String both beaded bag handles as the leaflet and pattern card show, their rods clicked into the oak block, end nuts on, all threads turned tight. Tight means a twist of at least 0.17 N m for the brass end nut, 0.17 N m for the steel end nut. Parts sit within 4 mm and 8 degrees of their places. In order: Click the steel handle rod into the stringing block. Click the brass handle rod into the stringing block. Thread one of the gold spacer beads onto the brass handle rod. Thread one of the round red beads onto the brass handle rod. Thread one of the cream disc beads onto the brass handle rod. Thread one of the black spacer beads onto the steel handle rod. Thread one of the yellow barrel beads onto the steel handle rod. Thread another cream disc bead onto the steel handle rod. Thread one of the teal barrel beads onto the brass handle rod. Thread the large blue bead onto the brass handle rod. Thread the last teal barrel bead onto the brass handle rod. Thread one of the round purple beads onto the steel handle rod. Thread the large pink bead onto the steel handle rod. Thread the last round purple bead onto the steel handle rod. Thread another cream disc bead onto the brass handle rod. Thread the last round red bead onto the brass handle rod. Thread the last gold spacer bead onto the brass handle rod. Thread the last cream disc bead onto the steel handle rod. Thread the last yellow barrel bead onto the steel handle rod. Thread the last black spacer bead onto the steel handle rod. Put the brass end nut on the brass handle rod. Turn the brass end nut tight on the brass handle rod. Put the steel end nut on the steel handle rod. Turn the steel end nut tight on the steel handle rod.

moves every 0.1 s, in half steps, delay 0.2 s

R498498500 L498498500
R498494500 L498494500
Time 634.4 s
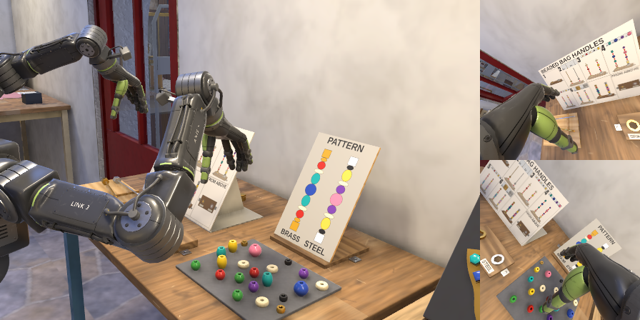C516 R489579499500600501555499584096t515488623i521606624m504606625r487607622l472604602e463580423 L422562576499600499445499416096t515512623i521394624m504394625r487393622l472396602e338535577

R498482500e500488500 L496484499e502484498
R496466501e500474502 L496468499e502468500
R496454501e500462502 L496456501e502458500
R498448500e500450498 L498450500e503456496
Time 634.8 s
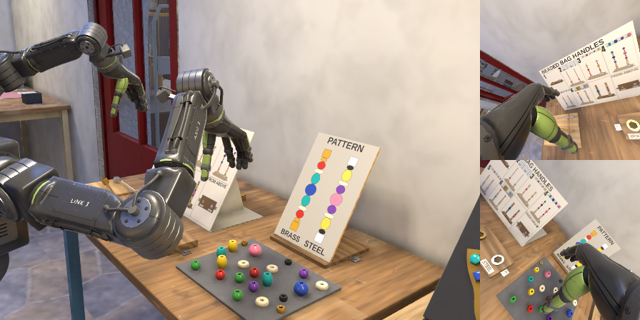C516 R489577498500600501555500584096t515488623i521606624m504606625r487607622l472604602e463578422 L422559576499600499445499416096t515512623i521394624m504394625r487393622l472396602e338534577

R498448500e497450496 L498448500e503456496
R498452500e500456500 L498452498e503456496
R498456500e500464502 L498458500e502458498
R498454500e500462500 L496458501e502460498
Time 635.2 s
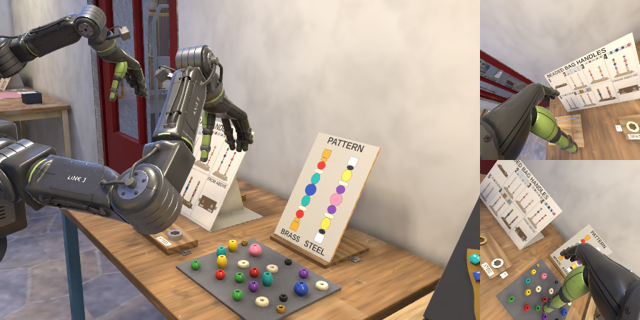C516 R489566499500600500555500584096t515488623i521606624m504606625r487607622l472604602e463567422 L422548576499600499446499416096t515512623i521394624m504394625r487393622l472396602e338524577

R496460501e500464500 L496458501e502462500
R496456499e500462500 L496456499e502458498
R498458498e500464502 L496458499e502458498
R498456500e500466502 L498460498e504460499
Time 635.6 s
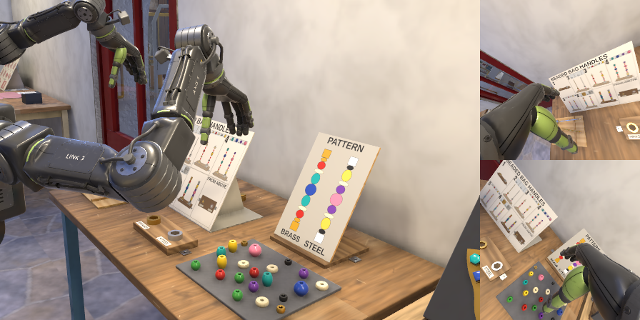C516 R489557499500600500555500584096t515488623i521606624m504606625r487607622l472604602e462557422 L422539576499600499446499416096t515512623i521394624m504394625r487393622l472396602e338515577

R496466501e503476506 L498466498e502462502
R496478501e503492506 L496478499e500474502
Re503502504 L496494501e502492502
hold
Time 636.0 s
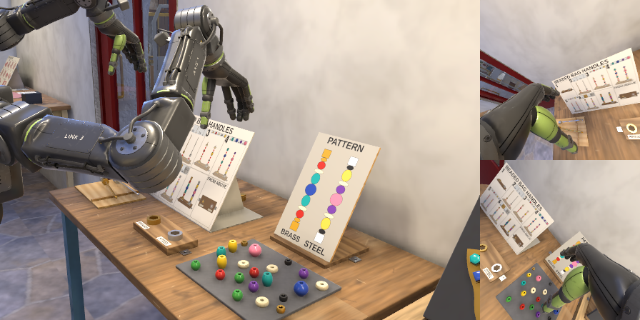C516 R489549499500600501555500584096t515488623i521606624m504606625r487607622l472604602e463550422 L422531576499600499445499416096t515512623i521394624m504394625r487393622l472396602e338506577

hold
hold
hold
B499498496
B494490483
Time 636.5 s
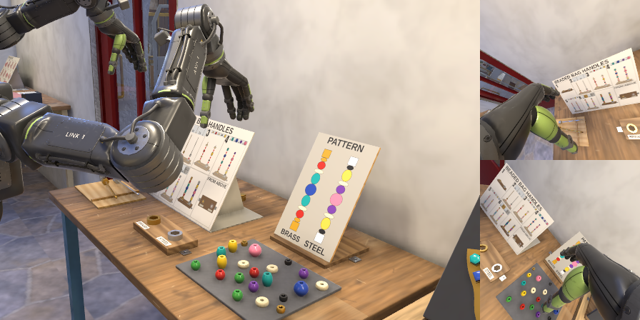C516 R489549499500600501555500584096t515488623i521606624m504606625r487607622l472604602e463550423 L422532576499600499446499416096t515512623i521394624m504394625r487393622l472396602e338505578

R499498496 B487478465
B481469451
B477465443
B477466444
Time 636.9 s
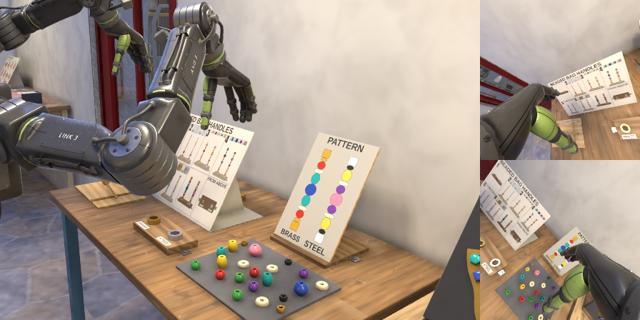C516 R492548488500600500559500580096t515488623i521606624m504606625r487607622l472604602e462550412 L428532569500600498441498419096t515512623i521394624m504394625r487393622l472396602e345505573

B481471452
B488480467
B495492487
hold
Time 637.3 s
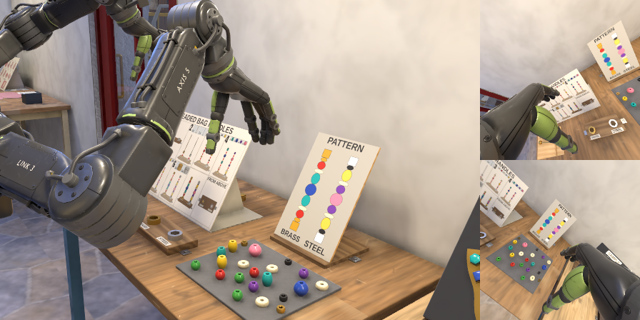C516 R498549443500600502572499570096t515488623i521606624m504606625r487607622l472604602e455550377 L449531533499600500428499430096t515512623i521394624m504394625r487393622l472396602e366505555

hold
hold
hold
hold
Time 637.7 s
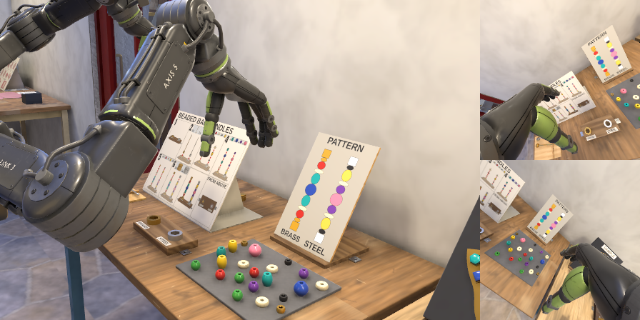C516 R497548440501600500573500568096t515488623i521606624m504606625r487607622l472604602e453549372 L450531532499600499427499432096t515512623i521394624m504394625r487393622l472396602e368505553

hold
hold
hold
hold
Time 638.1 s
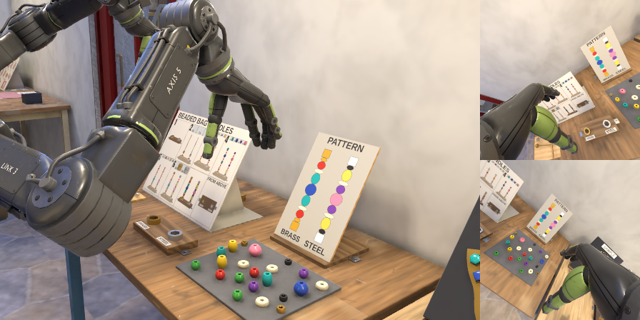C516 R498549439500600501573499568096t515488623i521606624m504606625r487607622l472604602e454550372 L451531530499600500427499432096t515512623i521394624m504394625r487393622l472396602e369505552

hold
Lr500502500
Li501500500m501500500r500520501l501508504
Li502500500r501552487l503537506
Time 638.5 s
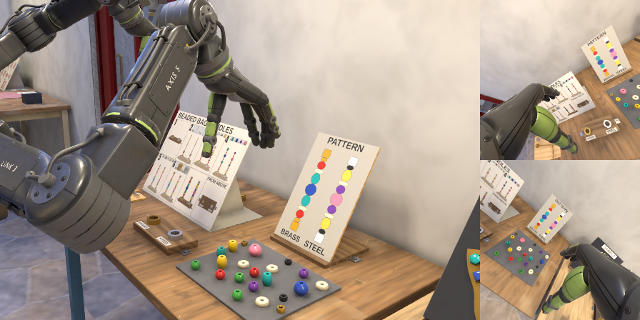C516 R497549439500600500573500568096t515488623i521606624m504606625r487607622l472604602e454550372 L451532531499600499427499432096t515512623i521394624m504394625r487393622l472396602e369505552

Li502500500m502500500r502562457l507561486
Lr502540448l506552460
Lr502513462l504525456
Lr501501488l500503475
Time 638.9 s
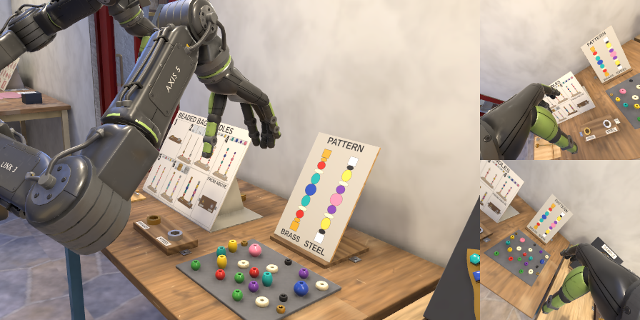C516 R498549439500600501573500568096t515488623i521606624m504606625r487607622l472604602e454550372 L451531531499600499427499432096t515512623i523395624m505394625r489447606l475437607e369505552

Lr500500498l501500492
Lr500500498l501500498
Ri499500500m500493500r500499500 Ll500500498
Ri497500500m500467494r500480501l501492504 Lr500500498l500500498
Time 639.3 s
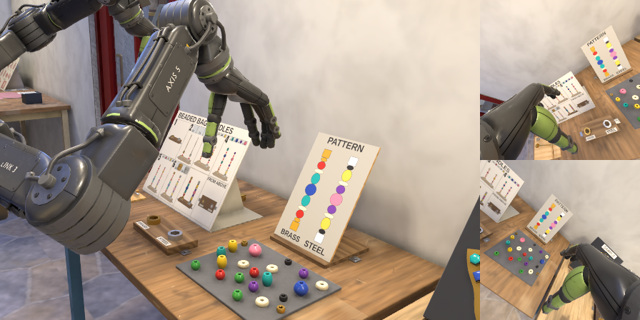C516 R498549439500600501573500568096t515488623i521606624m504606625r487607622l472604602e454550372 L451531531499600499427499432096t515512623i523394624m506394625r490460569l479461563e369505552

Ri495500500m501445473r501448487l503463506 Lr500500498l500500498
Ri495500500m502450457r502438457l507439486 Ll500500498
Rm502474461r502460447l506448460
Rl504475456
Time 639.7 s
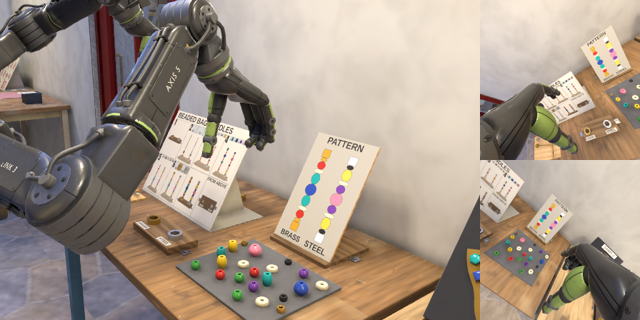C516 R498549439500600501573500568079t515488623i517605624m505559608r488566616l474578609e454550372 L451531531499600499427499432096t515512623i523394624m506394625r490460566l479461561e369505552

Rm500498493r501499488
Rm500499495r500500498
Rr500500498l501500498
Rr500500498l501500498
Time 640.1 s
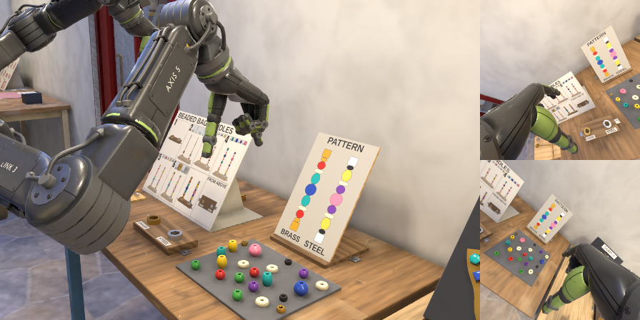C516 R497549439500600501573500568072t515488623i515605624m506544578r490540569l479538564e454550372 L451531531499600499427499432096t515512623i523394624m506394625r490460566l479461560e369505552

Rr500500498
Rt500501501i500498501r500500498l500501497 Lt500499500i501501500m500501500
R495504507500498500500t500512502i500483502 L493504507t500488501i500515501m500512500
R492514515500496498500t500512501l500500499 L486512518i500515501
R486532530497492496500t500513501i500488500 L477526537502502502500t500486501i500513500m500512500
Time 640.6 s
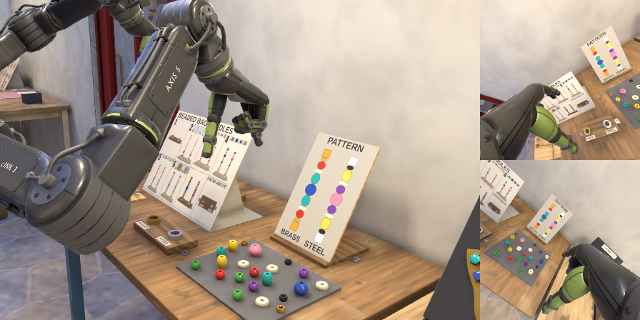C516 R498549439500600501573500568071t515488623i515605624m506543574r490540567l479539561e454550372 L451531531499600499427499432096t515512623i523395624m506394625r490460566l479461560e369505552

R482552547496486497500i500491499 L467542559504502503500t500489500i500511500m500512500
R477564557496482497500i500489500 L461554572504502503500t500488500i500512500m500512500
R476568560497482494500t500503498i500488500 L458558576504502503500t500488500i500512500m500512500
R476570562497482494500t500508499i500488500 L458560576504502503500t500489500i500512500m500512500e450532551
